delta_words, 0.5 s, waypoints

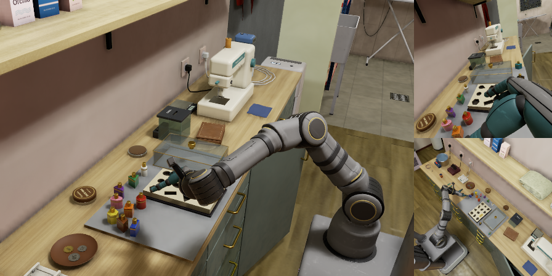R -77 636 908, -78 55 31, 43 9 90, 60, tips 13 -11 103, 13 88 104, 5 36 63. Base. Camera 845, 3 48 88, 100 -6 0

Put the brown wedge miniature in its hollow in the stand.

R right 36 down 71 away 20 tipnear 6 cw 7 tipright 21 open 1t500500500i500501500m500500500 B500500500
